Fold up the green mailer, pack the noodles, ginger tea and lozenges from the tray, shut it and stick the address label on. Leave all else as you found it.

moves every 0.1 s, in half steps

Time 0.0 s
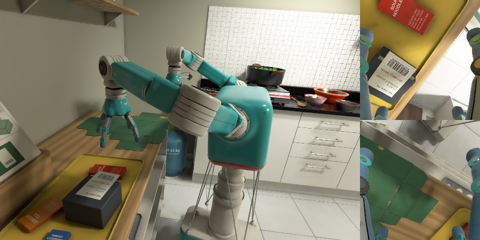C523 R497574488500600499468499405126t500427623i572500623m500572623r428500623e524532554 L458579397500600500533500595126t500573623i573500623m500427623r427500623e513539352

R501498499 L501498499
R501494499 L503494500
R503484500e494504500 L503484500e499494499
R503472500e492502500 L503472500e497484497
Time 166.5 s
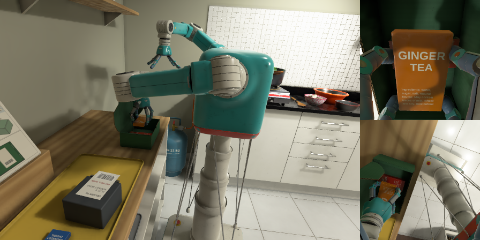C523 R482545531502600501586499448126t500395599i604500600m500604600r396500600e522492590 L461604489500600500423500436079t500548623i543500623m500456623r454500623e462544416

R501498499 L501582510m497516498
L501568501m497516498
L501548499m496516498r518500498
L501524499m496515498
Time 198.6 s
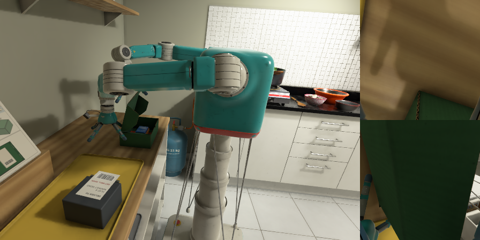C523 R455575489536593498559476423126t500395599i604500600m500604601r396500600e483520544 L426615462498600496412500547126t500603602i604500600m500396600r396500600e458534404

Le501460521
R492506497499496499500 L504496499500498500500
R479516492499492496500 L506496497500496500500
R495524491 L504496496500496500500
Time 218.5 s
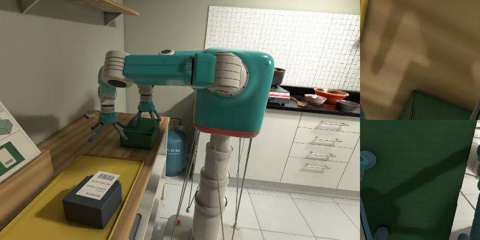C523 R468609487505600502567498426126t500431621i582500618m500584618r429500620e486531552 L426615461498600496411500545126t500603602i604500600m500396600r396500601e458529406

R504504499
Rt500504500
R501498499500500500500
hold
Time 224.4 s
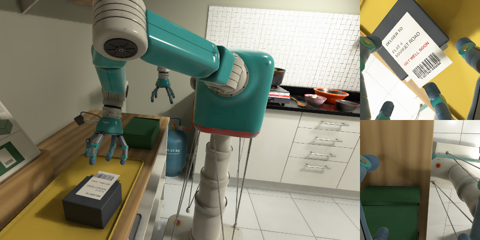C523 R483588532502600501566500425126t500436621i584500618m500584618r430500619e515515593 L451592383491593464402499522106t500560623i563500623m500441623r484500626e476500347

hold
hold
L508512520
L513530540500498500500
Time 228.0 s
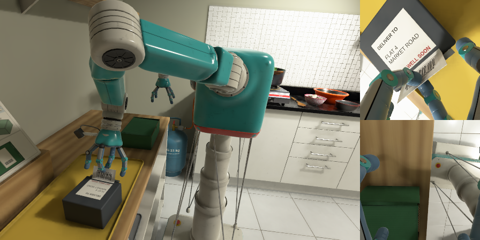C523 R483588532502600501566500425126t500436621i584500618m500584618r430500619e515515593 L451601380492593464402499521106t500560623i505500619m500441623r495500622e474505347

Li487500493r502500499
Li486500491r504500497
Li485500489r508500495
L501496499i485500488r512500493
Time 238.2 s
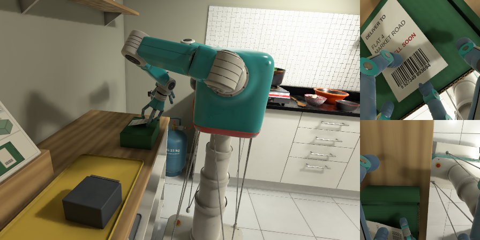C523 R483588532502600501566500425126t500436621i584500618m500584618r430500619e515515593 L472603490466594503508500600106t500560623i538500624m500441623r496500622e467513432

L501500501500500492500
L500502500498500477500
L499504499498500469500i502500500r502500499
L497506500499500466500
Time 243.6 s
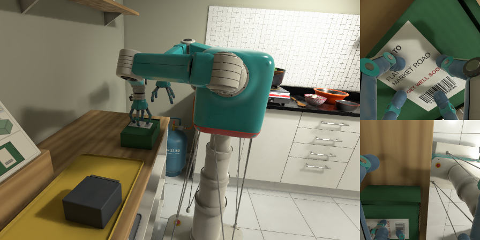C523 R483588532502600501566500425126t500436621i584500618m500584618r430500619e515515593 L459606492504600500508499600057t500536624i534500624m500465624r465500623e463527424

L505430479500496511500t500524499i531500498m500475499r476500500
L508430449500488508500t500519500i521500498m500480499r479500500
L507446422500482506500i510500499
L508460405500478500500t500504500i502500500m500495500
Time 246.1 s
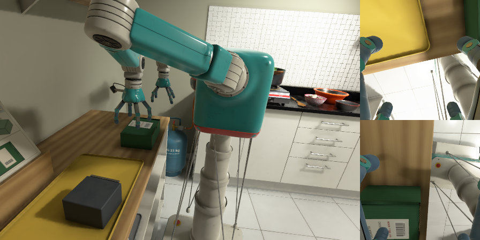C523 R483588532502600501566500425126t500436621i584500618m500584618r430500619e515515593 L464578428499600500457500590110t500561623i562500623m500438623r439500623e468497362

done
